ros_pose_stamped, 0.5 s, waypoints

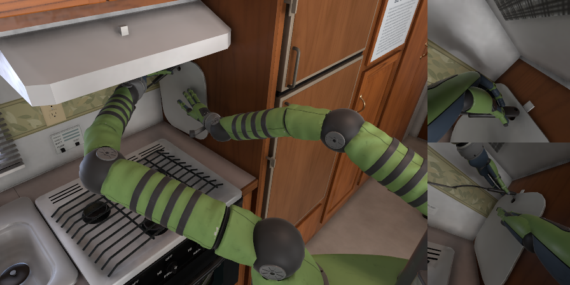R 679 452 148, 59 25 -77, 70 31 64, 31, tips 62 122 84, 27 162 112, 4 174 119. L 768 560 325, 68 -72 -17, -74 -67 -11, 19, tips 16 -24 147, 23 -59 144, 7 -58 144. Camera -358 355 783, 82 2 -57, 2 -100 0
right_pose: {position: {x: 0.6791, y: 0.4521, z: 0.1483}, orientation: {x: 0.515, y: 0.786, z: 0.283, w: 0.190}}
right_gripper: {position: 0.0314}
right_thumb: {thumb_x: 0.0622, thumb_y: 0.1217, thumb_z: 0.0844}
right_index: {index_x: 0.0269, index_y: 0.1621, index_z: 0.1125}
right_middle: {middle_x: 0.0041, middle_y: 0.1740, middle_z: 0.1187}
left_pose: {position: {x: 0.7682, y: 0.5601, z: 0.3251}, orientation: {x: 0.685, y: -0.341, z: 0.604, w: 0.222}}
left_gripper: {position: 0.0190}
left_thumb: {thumb_x: 0.0159, thumb_y: -0.0242, thumb_z: 0.1473}
left_index: {index_x: 0.0227, index_y: -0.0586, index_z: 0.1443}
left_middle: {middle_x: 0.0066, middle_y: -0.0579, middle_z: 0.1442}

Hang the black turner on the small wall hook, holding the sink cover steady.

right_pose: {position: {x: 0.6798, y: 0.4513, z: 0.1488}, orientation: {x: 0.521, y: 0.783, z: 0.284, w: 0.187}}
right_gripper: {position: 0.0318}
right_thumb: {thumb_x: 0.0631, thumb_y: 0.1215, thumb_z: 0.0849}
right_index: {index_x: 0.0272, index_y: 0.1616, index_z: 0.1130}
right_middle: {middle_x: 0.0001, middle_y: 0.1740, middle_z: 0.1177}
left_pose: {position: {x: 0.7719, y: 0.5560, z: 0.3133}, orientation: {x: 0.670, y: -0.332, z: 0.623, w: 0.229}}
left_gripper: {position: 0.0035}
left_thumb: {thumb_x: 0.0184, thumb_y: -0.0548, thumb_z: 0.1442}
left_index: {index_x: 0.0197, index_y: -0.0406, index_z: 0.1383}
left_middle: {middle_x: 0.0061, middle_y: -0.0421, middle_z: 0.1347}
